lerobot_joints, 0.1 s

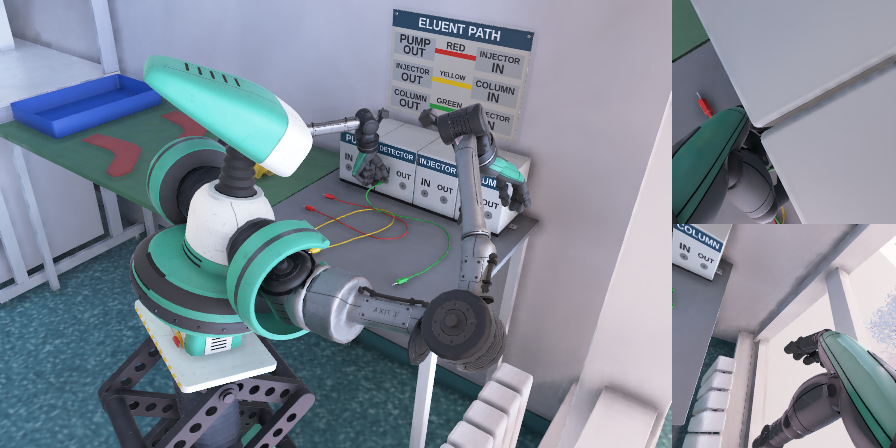R joints 124 71 -69 118 -91 98 -134, 452 -258 1131, 0 0 -100, 100 0 0, 96, tips 15 -12 123, 21 106 124, 4 106 125, -13 107 122, -28 104 102. L joints 91 45 -74 64 70 -86 134, 680 338 854, 41 -45 -79, 26 -78 57, 0, tips 16 -36 106, 18 -57 108, 6 -45 62, -10 -43 56, -22 -42 51. Torso joints 176. Base. Camera -300 -895 1677, 47 71 -52, 84 -55 2
{"right_j1.pos": 123.5, "right_j2.pos": 70.7, "right_j3.pos": -68.6, "right_j4.pos": 118.2, "right_j5.pos": -91.5, "right_j6.pos": 98.2, "right_j7.pos": -133.6, "right_grip.pos": 100, "right_thumb_x.pos": 14.9, "right_thumb_y.pos": -12.0, "right_thumb_z.pos": 123.1, "right_index_x.pos": 21.1, "right_index_y.pos": 105.6, "right_index_z.pos": 124.2, "right_middle_x.pos": 3.9, "right_middle_y.pos": 106.3, "right_middle_z.pos": 125.3, "right_ring_x.pos": -12.5, "right_ring_y.pos": 106.7, "right_ring_z.pos": 121.6, "right_little_x.pos": -28.1, "right_little_y.pos": 104.4, "right_little_z.pos": 102.2, "left_j1.pos": 90.8, "left_j2.pos": 45.1, "left_j3.pos": -73.9, "left_j4.pos": 63.9, "left_j5.pos": 70.4, "left_j6.pos": -86.0, "left_j7.pos": 134.2, "left_grip.pos": 0, "left_thumb_x.pos": 16.3, "left_thumb_y.pos": -35.6, "left_thumb_z.pos": 106.1, "left_index_x.pos": 18.5, "left_index_y.pos": -56.6, "left_index_z.pos": 108.5, "left_middle_x.pos": 6.4, "left_middle_y.pos": -45.3, "left_middle_z.pos": 62.5, "left_ring_x.pos": -10.3, "left_ring_y.pos": -43.0, "left_ring_z.pos": 55.6, "left_little_x.pos": -22.1, "left_little_y.pos": -42.1, "left_little_z.pos": 50.7, "t1.pos": 176.2, "forward.pos": 0.0, "left.pos": 0.0, "turn_left.pos": 0.0}

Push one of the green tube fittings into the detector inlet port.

{"right_j1.pos": 123.3, "right_j2.pos": 70.4, "right_j3.pos": -68.8, "right_j4.pos": 117.8, "right_j5.pos": -91.7, "right_j6.pos": 98.1, "right_j7.pos": -133.6, "right_grip.pos": 100, "right_thumb_x.pos": 14.9, "right_thumb_y.pos": -12.0, "right_thumb_z.pos": 123.1, "right_index_x.pos": 21.1, "right_index_y.pos": 105.6, "right_index_z.pos": 124.3, "right_middle_x.pos": 3.9, "right_middle_y.pos": 106.3, "right_middle_z.pos": 125.3, "right_ring_x.pos": -12.6, "right_ring_y.pos": 106.7, "right_ring_z.pos": 121.6, "right_little_x.pos": -28.2, "right_little_y.pos": 104.3, "right_little_z.pos": 102.2, "left_j1.pos": 91.7, "left_j2.pos": 42.1, "left_j3.pos": -74.0, "left_j4.pos": 58.4, "left_j5.pos": 69.9, "left_j6.pos": -86.0, "left_j7.pos": 132.6, "left_grip.pos": 0, "left_thumb_x.pos": 21.0, "left_thumb_y.pos": -56.8, "left_thumb_z.pos": 91.2, "left_index_x.pos": 23.6, "left_index_y.pos": -34.2, "left_index_z.pos": 90.7, "left_middle_x.pos": 6.4, "left_middle_y.pos": -44.9, "left_middle_z.pos": 62.8, "left_ring_x.pos": -10.6, "left_ring_y.pos": -43.3, "left_ring_z.pos": 55.5, "left_little_x.pos": -21.5, "left_little_y.pos": -41.6, "left_little_z.pos": 51.1, "t1.pos": 176.3, "forward.pos": -0.2, "left.pos": -0.1, "turn_left.pos": 0.0}
